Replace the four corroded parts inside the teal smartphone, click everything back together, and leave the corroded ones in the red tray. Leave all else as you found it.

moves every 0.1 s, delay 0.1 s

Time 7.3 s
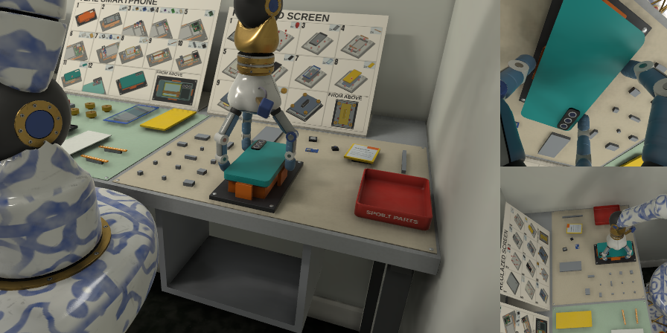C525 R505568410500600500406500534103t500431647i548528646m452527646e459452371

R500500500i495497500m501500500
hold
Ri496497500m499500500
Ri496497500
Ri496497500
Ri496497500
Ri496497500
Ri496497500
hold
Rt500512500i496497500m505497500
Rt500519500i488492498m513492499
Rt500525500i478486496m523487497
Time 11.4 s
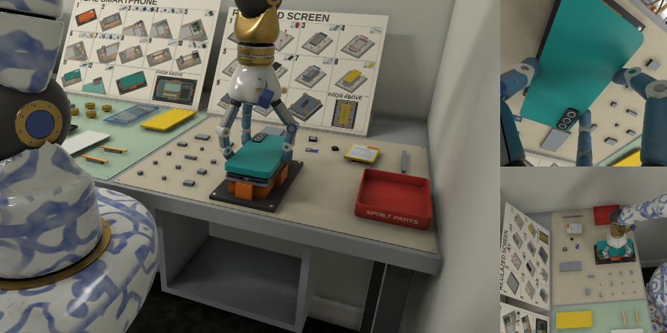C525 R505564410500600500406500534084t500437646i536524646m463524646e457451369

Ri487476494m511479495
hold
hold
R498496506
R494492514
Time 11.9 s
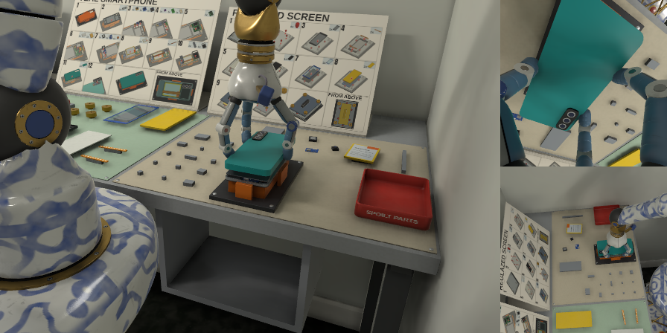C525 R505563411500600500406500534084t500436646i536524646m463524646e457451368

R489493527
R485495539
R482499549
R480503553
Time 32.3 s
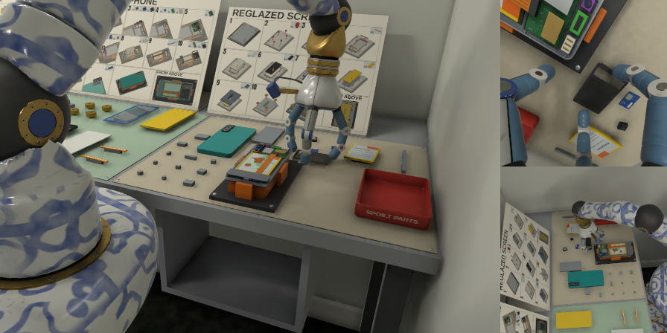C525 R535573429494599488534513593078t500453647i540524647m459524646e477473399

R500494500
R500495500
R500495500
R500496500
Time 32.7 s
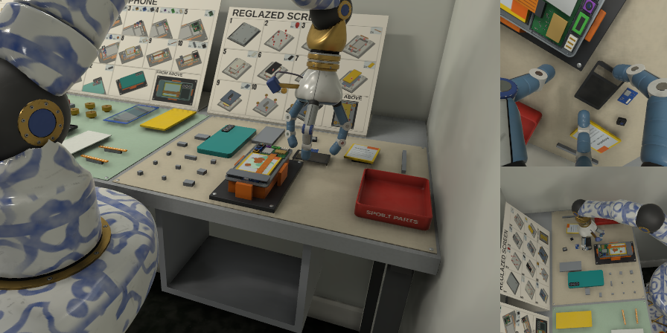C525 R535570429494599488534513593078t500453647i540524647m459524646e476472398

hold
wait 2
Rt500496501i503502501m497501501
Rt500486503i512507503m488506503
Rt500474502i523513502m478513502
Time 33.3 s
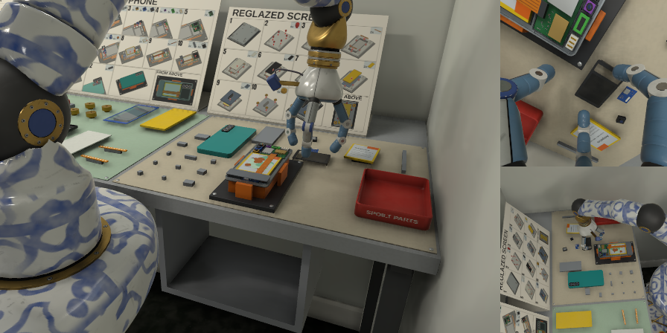C525 R535569429494599488534513593079t500453647i541524647m459524647e476472398

Rt500470499i526515499m474515499
Ri520511497m480512497
Rt500488497
hold
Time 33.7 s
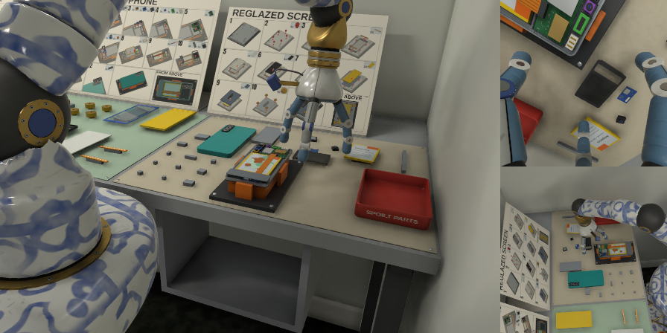C525 R535569429494599488534513593139t500422648i567539648m433539648e476472398

hold
R500499500t500503500i498499500m502499500
R500498500t500506500m503498500
R499497500t500503501i498499501m503498501
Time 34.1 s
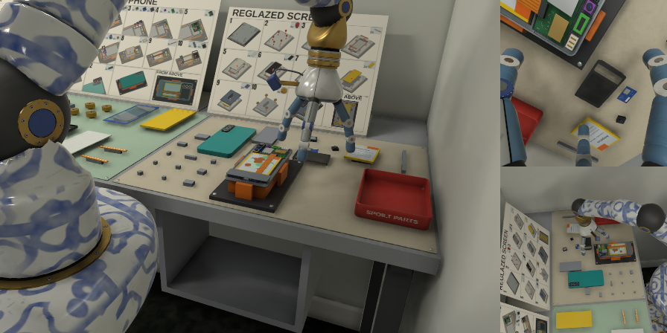C525 R535569429494599488534513593142t500418647i570541647m430541646e476472398

R499496499500502499500t500505502i493496503m507496503
R498494498500504499500t500503500i496498500m504498500
R497494497501505500500t500503499i498499499
R496494496501506500500i500500498
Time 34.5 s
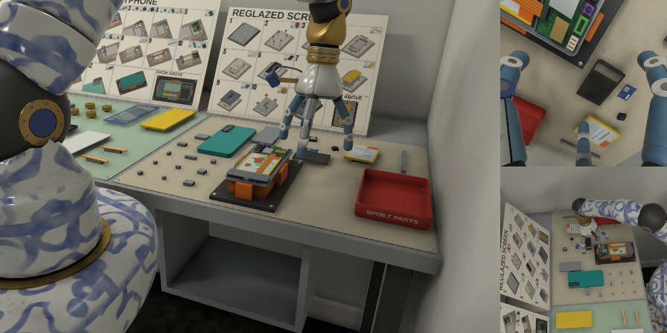C525 R534567429495599488537513592134t500424648i565537649m436537648e475471397

R495494495501507500500t500502499i498499499m502499499
R493495494501509499500t500503500m503498500
R493495493501510499500t500504500i496498500m503498500
R491495492501511500500t500504500i496498500m503498500
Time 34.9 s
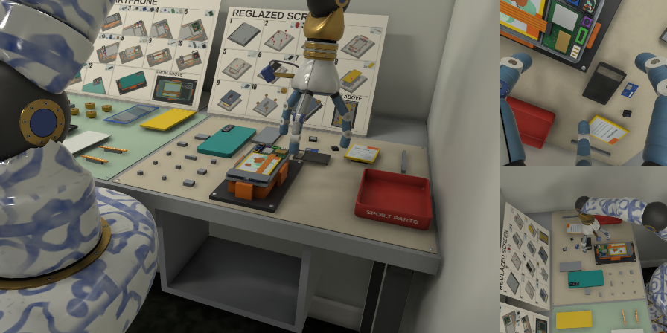C525 R532565427494599491547511588128t500427647i563536647m438536647e472468395

R491496491501511500500t500506500i496498500m503498500
R490496490501512499500t500503500i496498500m503498500
R490496490501513499500t500504500i496498500m504498500
R489497490501514499500t500507500i496498500m504498500
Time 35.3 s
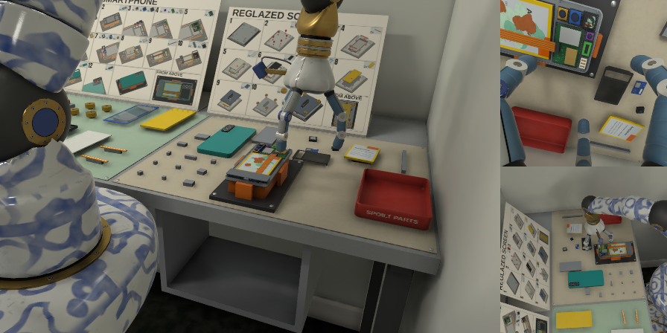C525 R528563423494600494562509578119t500433647i558534647m441534647e468463391

R489497489501515498500t500504500i496498500m504498500
R488497489501515498500t500507500i496497500m504498500
R488498488501515499500t500503500i496497500m504498500
R488499488501515499500t500507500i496497500m504498500e486492491
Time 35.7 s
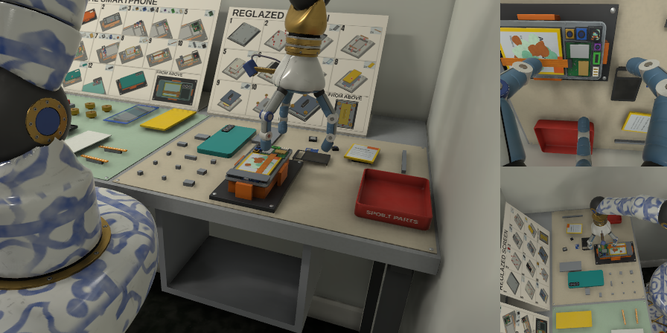C525 R523562418496600497578505562108t500438647i554532647m446532647e463459386

R488499488501516498500t500502500i496498500m504497500
R487499488501516498500t500506500i496498500m504497500
R488499488501516498500t500502500i496498500m504497500
R488499488500516498500t500507500i496497500m504498500
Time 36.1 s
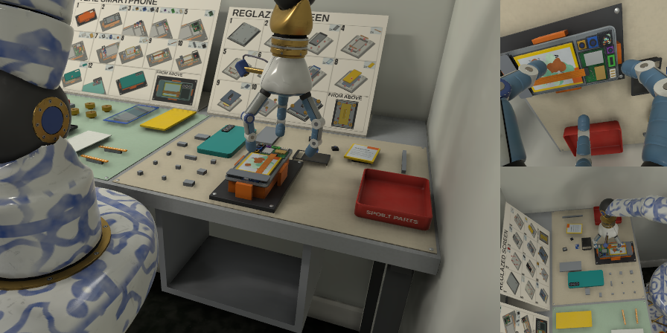C525 R517562413498600500591502542098t500444647i549529647m450529647e458455381

R487500488500516498500t500502500i496497500m504498500
R487500488500515498500t500507500i496497500m504498500
R488500488500515498500t500507500i496498500m504498500
R489501489500515498500t500504500i496498500m504497500
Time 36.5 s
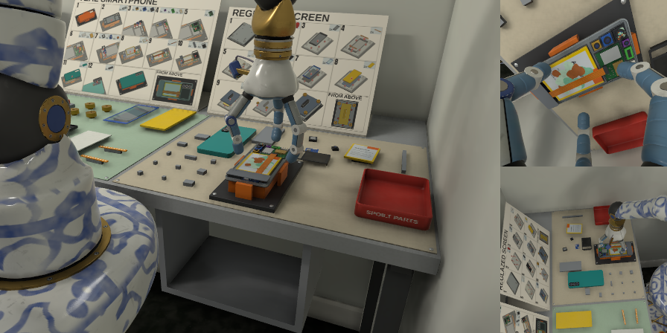C525 R512562408502600501598498518087t500449647i545526647m455526647e453452375

R489502489500514498500t500504499i496498500m504497500
R489502489499513498500t500504497i496498500m504497500
R489501490499513498500t500505496i496498499m504498499
R490502490500512499500t500505495i496498498m505498498
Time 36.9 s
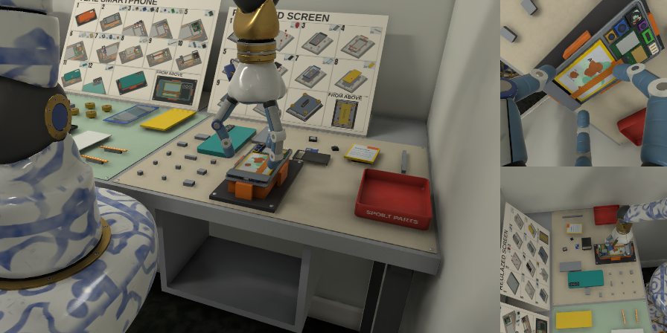C525 R507562403505600500600495497076t500456646i541523647m459523647e450450368

R490502491500511499500t500505494i496498496m504498496
R491502492499510498500t500505495i495497494m505497494
R492503492499509499500t500505495i496497494m504497494
R493504493499508499500i496497494m504497494
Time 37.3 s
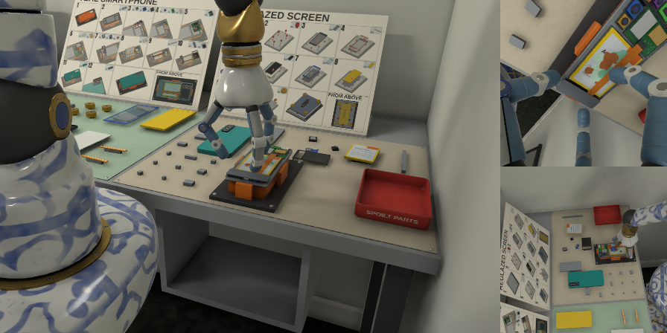C525 R503563399508600499597492479063t500463639i535521643m465520643e448448362

R494504494499507499500i496498494m504498494
R495504495500506499500t500500499i496498494m504498494
R496504495500504500500t500502497i496498495m504498495
R497504497500502500500t500506496i496498497m504498497
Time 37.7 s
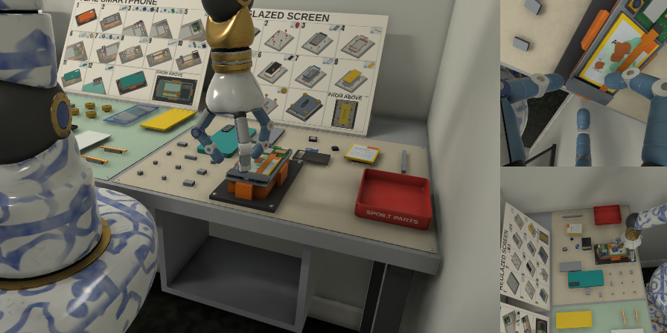C525 R500565396509600497594491468052t500466636i530517635m470517635e448448359

R499504498500501500500t500504497i496498499m504498499
R500503499t500507499i496498500m504498500
R500502500t500501500i496497500m504498500
Ri497498500m503498500
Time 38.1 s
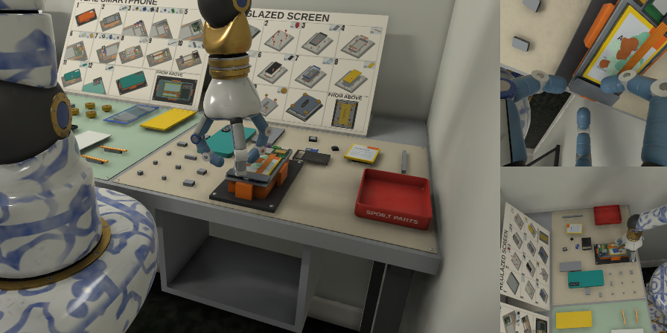C525 R499567395509600497594491466042t500471632i525515633m475515633e448448360

Rt500501500
Rt500504499i498499499m502499499
Rt500506499i496498498m504498498
Rt500499500i499500500m501500500
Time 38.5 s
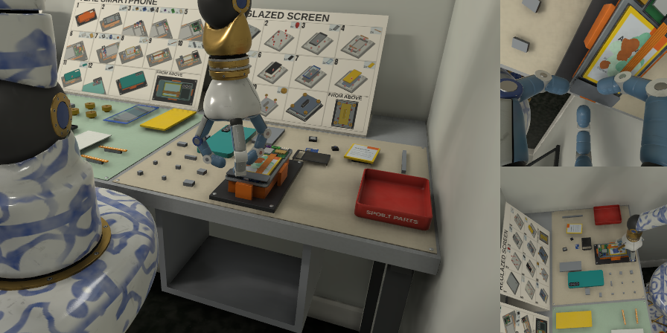C525 R499567395509600497594491466035t500474632i522513632m478513632e448448360

R500502499t500499501
R500504499i502501501m498501501
R500503500500501499500
R500503500
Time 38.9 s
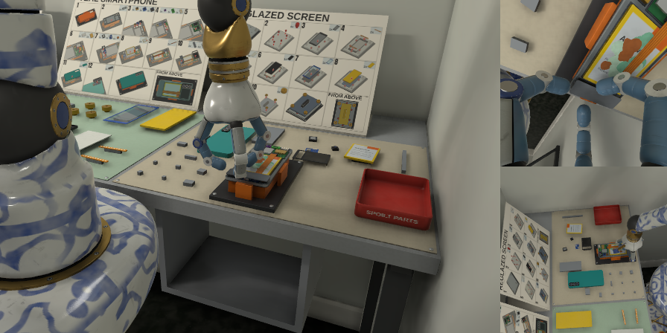C525 R499568395509600497594491466034t500474633i521513632m479513632e448448361

R500503499500500500500
R501503500
R500502500
R500501500
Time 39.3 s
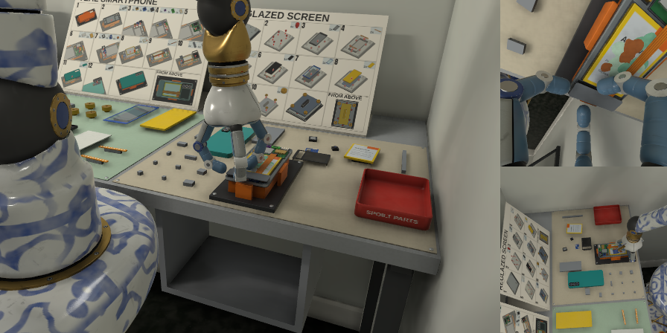C525 R499569395509600497593490466035t500474633i522513632m478513632e448448363

hold
hold
Rt500504500i498499500m502499500
Rt500506500i496498500m504498500
hold
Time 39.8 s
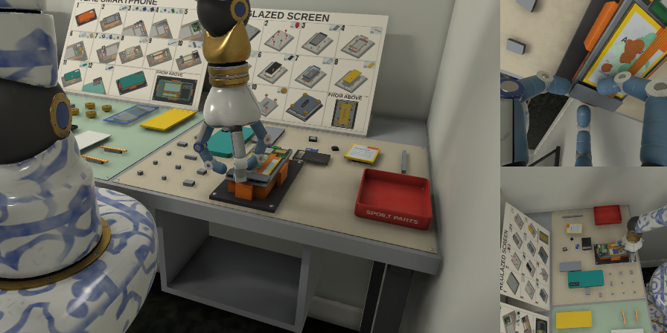C525 R499570395509600497593490466033t500476633i522512632m478513632e448449363

Rt500504500i496498500m504497500
Rt500498500i496498500m504497500
Ri496498500m504497500
Ri496497500m504498500
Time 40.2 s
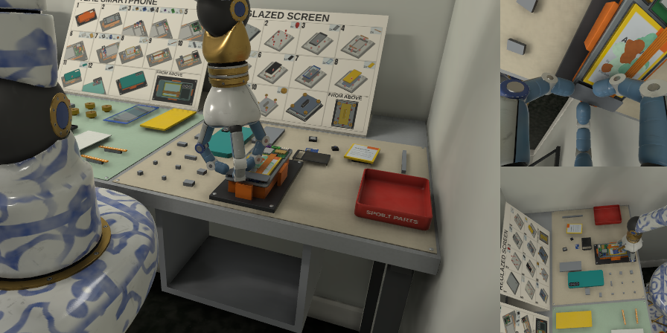C525 R499570395509600497593490466024t500479633i517510632m483510633e448449363

Ri496497500m500501500
Rt500502499i499499499m502499499
Rt500504498i496498497m505498497
Rt500504498
hold
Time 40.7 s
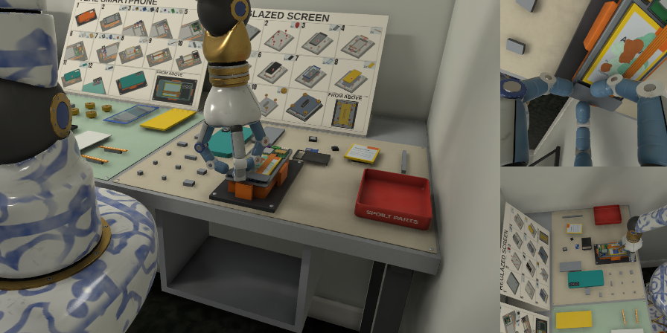C525 R499570395509600497593490466022t500479632i516509633m483509633e448449363

hold
Ri495497497
R500500500499500500500
R500500500496500501500
R500500501493500503500
R500500501492500503500i496498497
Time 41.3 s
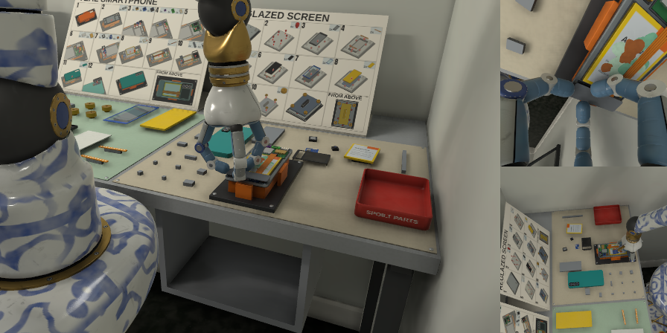C525 R499570395509599495593490466022t500479632i516509633m484509633e448449365

R500500500492500503500m506498496
R500500500492500503500
R500501501493500503500
R500501501494500502500
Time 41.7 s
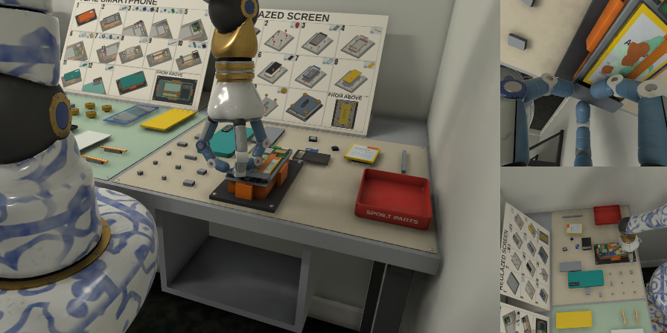C525 R499569395504598483594491467022t500479632i515509631m484509633e448451374

R500501500496500501500t500501500i497499500m504498498
R500500499504500501500i499499500m502499499
R500500498512501501500t500499500i501500500m500501500
R499500498515501500500t500498500i502501500m499501500
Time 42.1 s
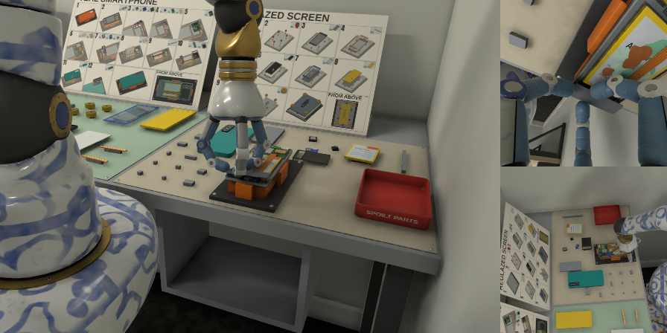C525 R499569395501598480594492467022t500479632i515509631m483508633e449452376

R499499498515500500500t500497500i502501500m498501500
R500499499510500500500t500497500i502502500m497502500
Rt500497500i503502500m496502500
Ri503502500
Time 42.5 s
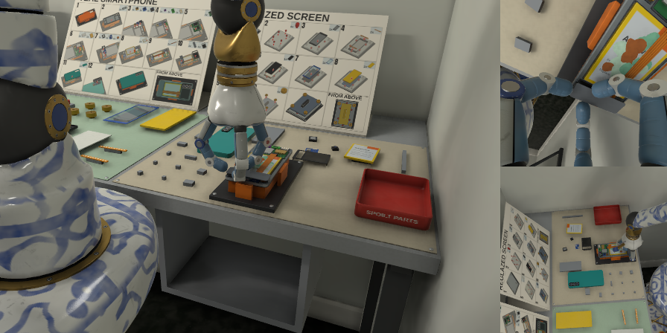C525 R499569394501600500594499466026t500477632i517510631m482510633e449449365

Ri503501500m496502500
Ri503501501m498502500
Rt500500501
hold
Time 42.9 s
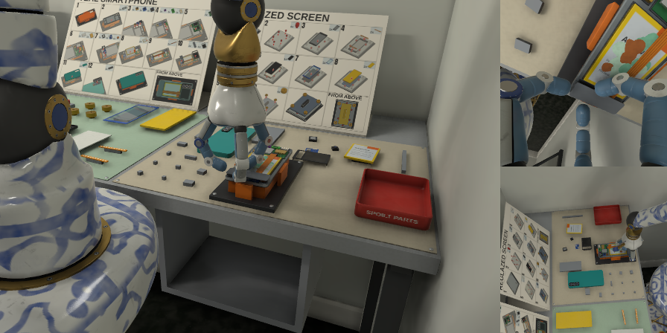C525 R499569395501600500594499466033t500475632i521512631m478512633e449449364

Ri501501501
Rt500503500i498499501m503498500
R500500499t500506500i496498501m505497500
Rt500505500
Rt500504500i495497500m505497500
Rt500503500i495497500m505497500
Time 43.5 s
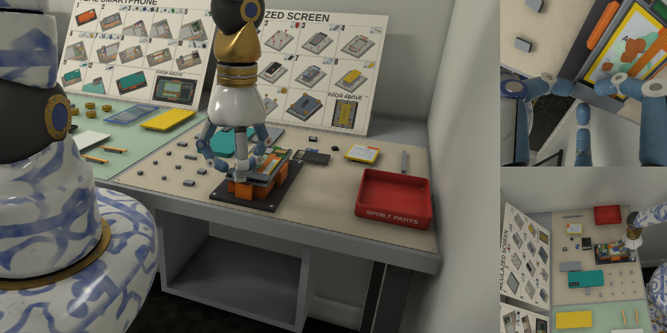C525 R499569394501600500594499466026t500480633i519511633m482511633e449449364

Rt500498500i495497500m505497500
Rt500499499i499499499m501499499
Rt500500499i498499498m502499498
hold
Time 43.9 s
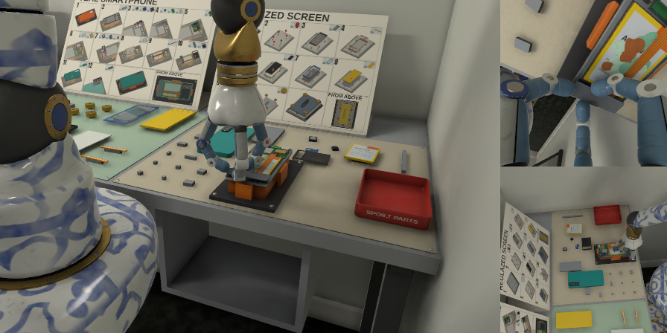C525 R499569394501600500594499466022t500479632i517509634m484508633e449449364

hold
R500500500
R500498500
R500497500
R500496500
R500496500
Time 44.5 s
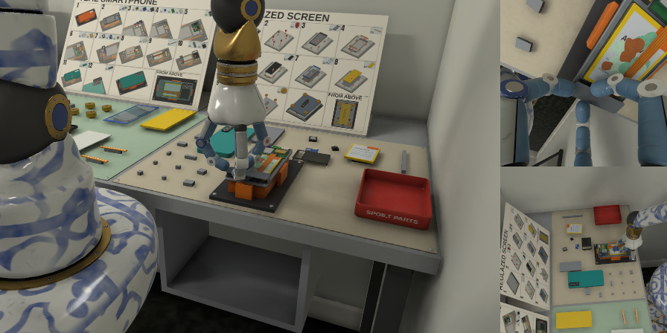C525 R499568394501600500594499466021t500480632i516509632m484508633e449449363

R500495500
R500494500
hold
hold
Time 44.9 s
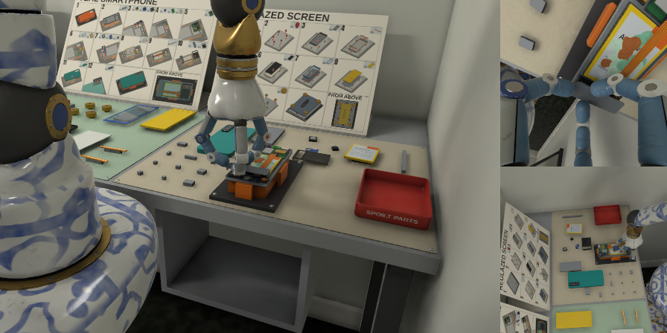C525 R499566394501600500594499466021t500480632i516509632m484508633e449448361

hold
R509495498500494500500
R519492495500486500500
R533496491500476501500
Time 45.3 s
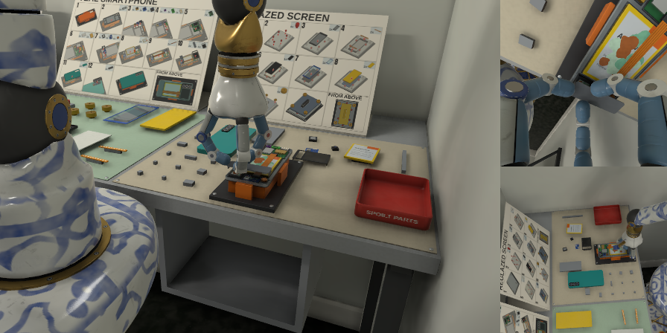C525 R501565394501600500595499469021t500480632i516509632m484508632e449448361

R545503488499467501500
R548514488499463500500
R543523488500464500500
R527525492500473500500
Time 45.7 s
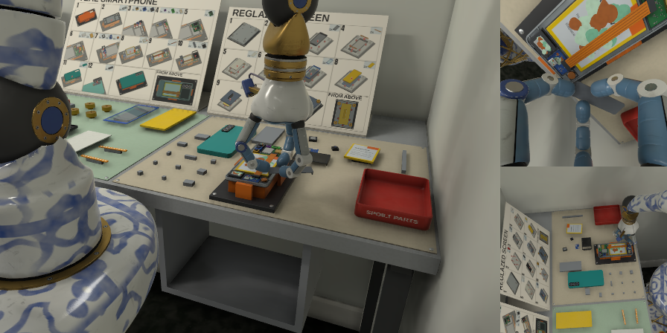C525 R518567389500600499599500514021t500480632i516509632m485508632e458452373

R513522496500484499500
R504513498500493499500
hold
hold
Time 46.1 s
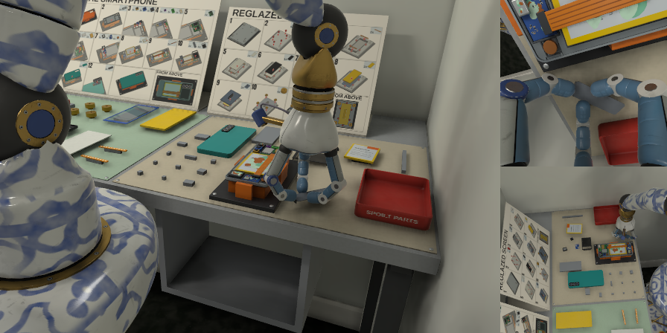C525 R526576387500600499591501541021t500480632i516509632m485508632e468457379

hold
hold
hold
R500501500500499501500
R500502500500499502500
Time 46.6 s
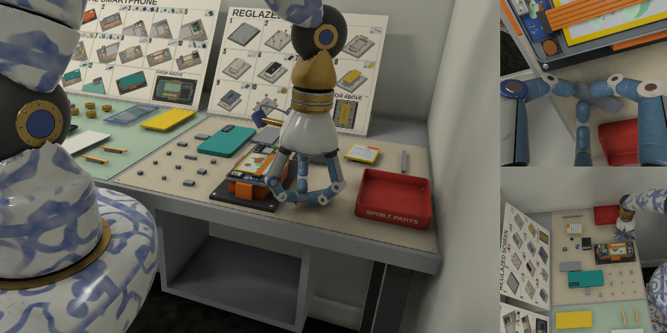C525 R526576387500600499591500541021t500480632i516509632m485508632e468457379

R500503500
R500502500
R500502500
R500503500
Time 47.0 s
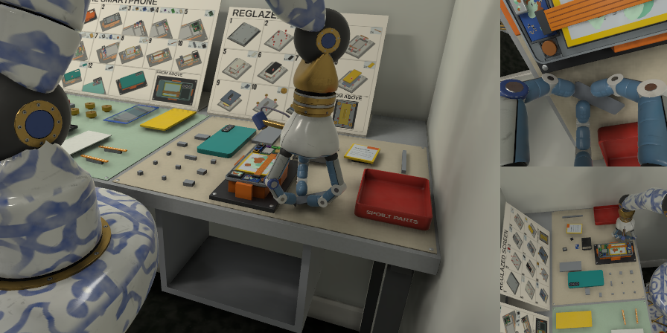C525 R526577387498600499591502542021t500480632i516509632m485508632e469458380

hold
R500501500
R500501500t500499500i500501500m500501500
Rt500497500i503502500m496503500
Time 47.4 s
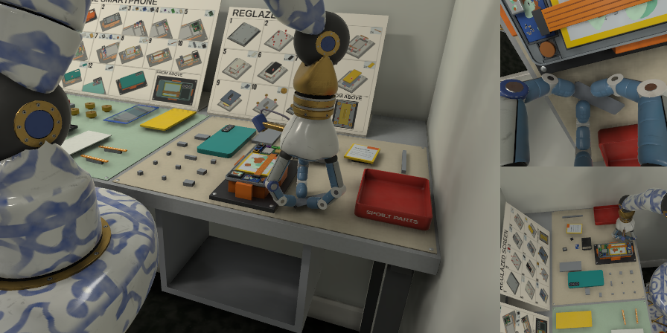C525 R526578387498600499591502542021t500480632i516509632m485508632e469458380

Rt500495500i505504500m494504500
Ri506503500m494504500
Ri504502500
hold
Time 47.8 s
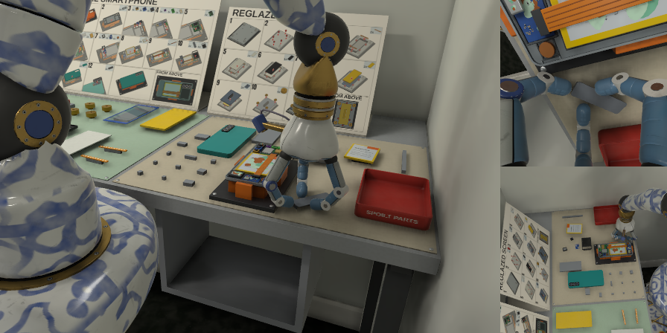C525 R526578387498600499591502542032t500476632i521512632m479512632e470458380

hold
hold
R500498500
R500496500
R499495500
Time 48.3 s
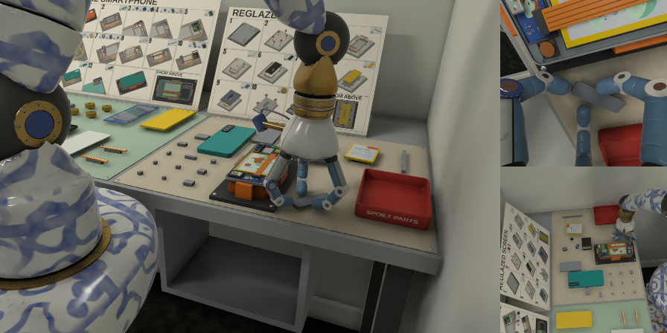C525 R526578387498600499591502542034t500475632i522512632m478513632e469458380

R500494500
R500494500
R500496500
hold
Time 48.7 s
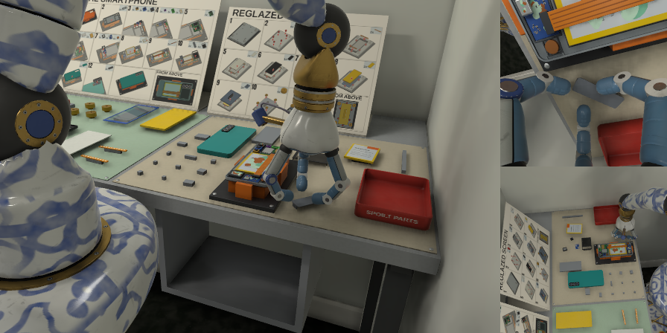C525 R526575387498600499591502542034t500475632i522512632m478513632e468457379

hold
R498493500500494499500t500502500i499499500m501499500
R495486501501486498500i498499499m502499499
R485482504503475497500
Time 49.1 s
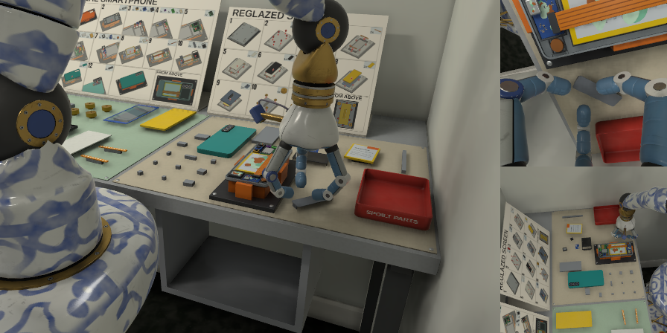C525 R525573387500600499588501548033t500476632i522512632m479512632e467456378

R474482507504466496500t500504500i496498500m504498500
R468487508505463495500
R467493509505464496500i497498501m503498501
R474499508504473498500t500503500i496498500m504498500
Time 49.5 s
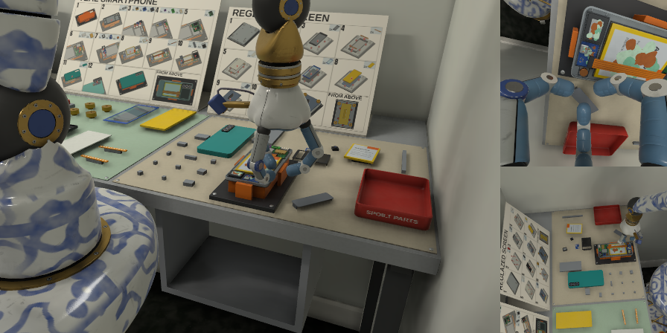C525 R514567390505600507553491584025t500480632i518510632m482511632e456450364

R483503505502484499500t500503500i496498500m504498500
R491503502501493500500t500503500m503498500
Rt500500499i498499499m501499499
Rt500500499i498499499m501499499
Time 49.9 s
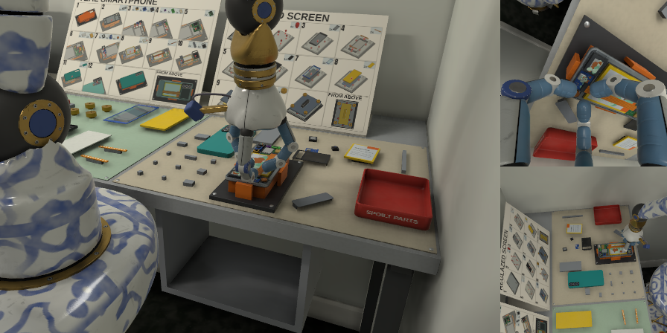C525 R507567393505599511533488593017t500483632i514508632m486509632e452448359

Rt500499500i499500500m501499500
Rt500501500i498499499m502499499
R501501501t500504499i496497498m505497498
R501503501501500501500t500505498i495497497m506497497
R500503501t500500501i501500501m500500501
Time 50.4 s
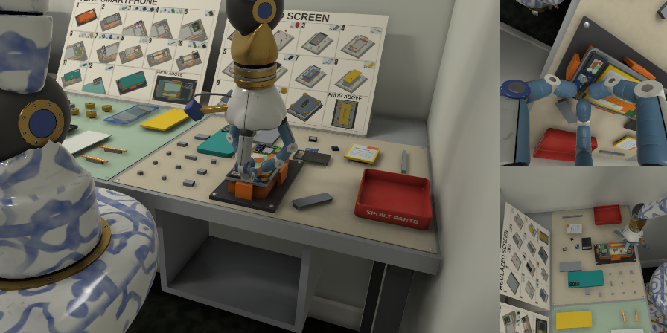C525 R507567393505599511534488593014t500483632i512507631m488507631e452448359

R500503500t500499502i503502502m496502502
R500503500
R500503500
R500502500
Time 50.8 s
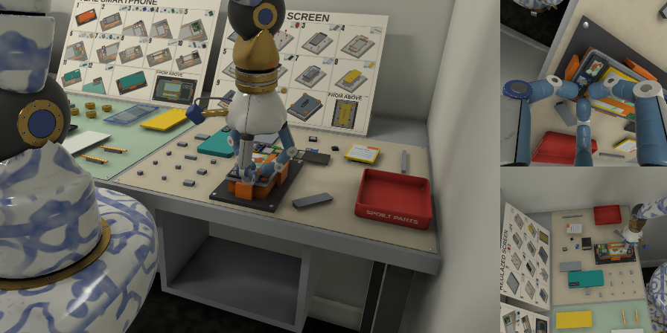C525 R507569393504599512534487593014t500484633i513507632m487507632e453449360

R500502500
hold
hold
Rt500503500i498499500m502499500
Rt500505500i496498500m504498500
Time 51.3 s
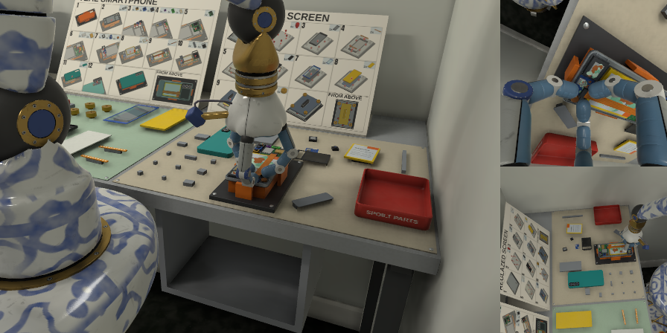C525 R507570393504599512534487593015t500485632i513508632m486508632e454449361

Rt500505500
Rt500505500i500500501m504498500
Rt500504500i500501500m500501500
R500501500t500504500
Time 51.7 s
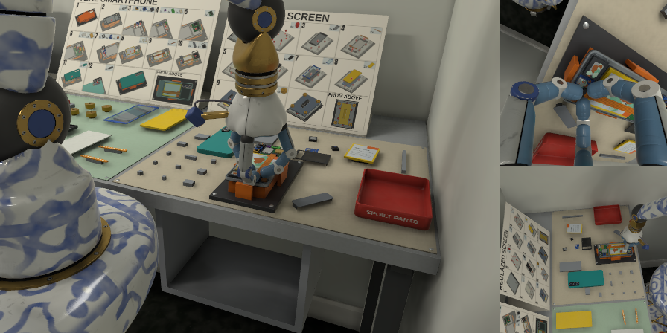C525 R507570393504599512534487593008t500491632i512506633m488506633e454449361

Rt500505500
Rt500500499i497498498m503498498
Rt500501498i494496496m507496496
Rt500502497i492495495m508495495
Ri494497497m506497497
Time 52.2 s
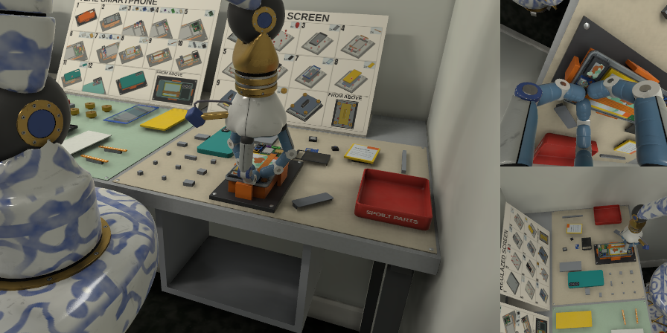C525 R507570393504599512534487593006t500493632i512506632m488506632e454449361

Rt500503498i496499498m504499498
hold
R500499500i496498498m504498498
R500498500
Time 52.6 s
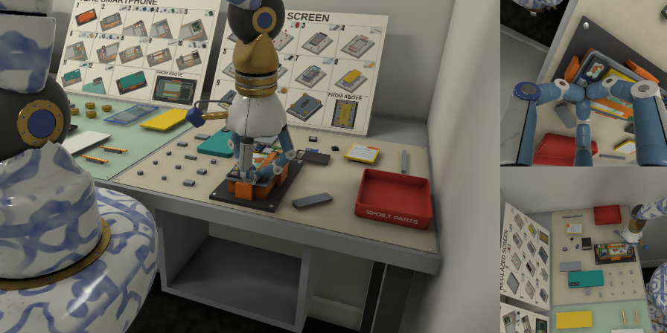C525 R507570393504599512534487593005t500492632i511506632m489506632e454449361

R500498501i496498497
R500498501m505498497
R500498500
Ri495498497
